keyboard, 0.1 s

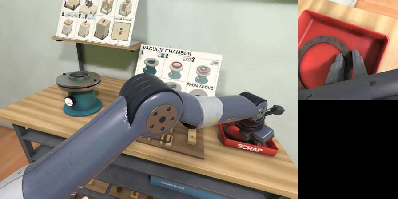R 437 384 439, 56 79 25, 41 0 -91, 19. Base. Camera 405, 4 48 88, 100 -8 0

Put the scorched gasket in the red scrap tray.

> r9
